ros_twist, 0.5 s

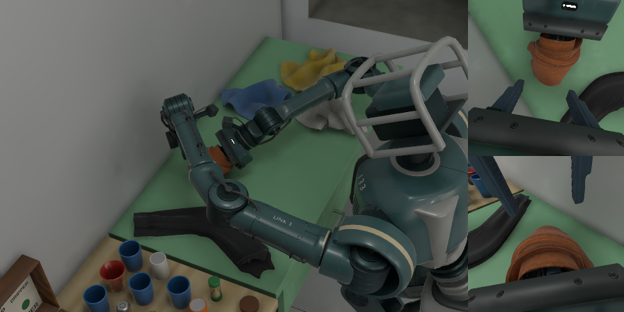R 584 -35 825, 61 61 -51, 77 -60 21, 4. L 606 -5 891, 11 -23 -97, -70 68 -24, 76. Base. Camera -221 1115 2174, 38 -62 -68, -89 -46 -8

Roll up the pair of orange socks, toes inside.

right_twist: {linear: {x: 0.000, y: 0.000, z: 0.000}, angular: {x: 0.00, y: 0.00, z: 0.00}}
right_gripper: {position: 0.000}
left_twist: {linear: {x: -0.014, y: -0.012, z: -0.093}, angular: {x: 0.00, y: 0.00, z: 0.00}}
left_gripper: {position: 0.086}
cmd_vel: {linear: {x: 0.000, y: 0.000}, angular: {z: 0.000}}
